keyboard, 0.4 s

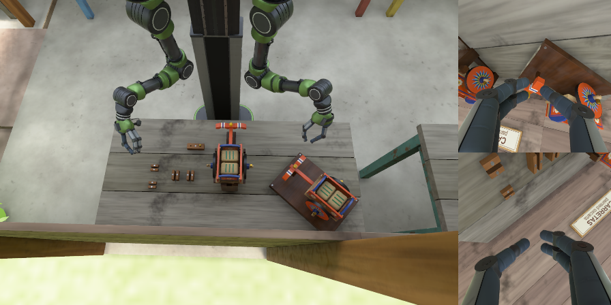R -447 1095 422, 30 44 -85, 81 -58 -2, 16, tips 0 -16 145, 12 17 146, -12 16 146. L 351 1120 484, -32 81 -49, 93 17 -33, 17, tips 0 17 145, 12 -17 147, -12 -16 146. Base. Camera 1302, -2 94 35, 100 2 0

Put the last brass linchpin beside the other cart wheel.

R> d73 f7 w4 i3 q16 j6 z2 L> d74 f4 w45 k2 q20 l3
